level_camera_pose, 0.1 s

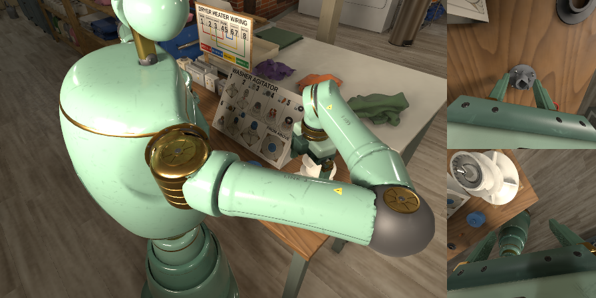R 191 541 492, 0 100 0, 36 0 -93, 110. L -209 817 1114, 1 100 0, -88 1 -48, 50. Base. Camera 850, -3 68 73, 100 5 0
R548635373500600500536500407110 L448704528501600500412501452050 B500500500

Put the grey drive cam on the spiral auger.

L448706529
